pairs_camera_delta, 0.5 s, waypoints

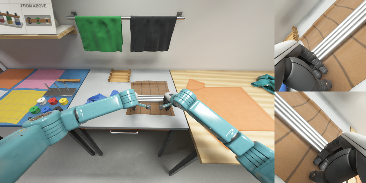R 174 91 637, 0 69 72, 1 -72 69, 13, tips 15 33 124, 21 62 125, 4 61 125. L -18 90 638, 0 69 72, -1 72 -69, 14, tips 15 -33 125, 21 -61 126, 4 -61 125. Base. Head 0 45. Camera 1290, 0 -71 -71

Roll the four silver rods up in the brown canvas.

R: position x=+0 y=+7 z=-4 rotation rx=-0.1 ry=+0.1 rz=+0.0 grip=+2 thumb thumb_x=+0 thumb_y=-2 thumb_z=+0 index index_x=+0 index_y=+0 index_z=+0 middle middle_x=+0 middle_y=+1 middle_z=+0 | L: position x=+0 y=+6 z=-3 rotation rx=-0.6 ry=-0.4 rz=-0.3 grip=+1 thumb thumb_x=+0 thumb_y=+0 thumb_z=+0 index index_x=+0 index_y=+0 index_z=+0 middle middle_x=+0 middle_y=+0 middle_z=+0 | base forward=+1 left=+0 turn_left=+0.0 | head pan=+0.1 tilt=+0.0
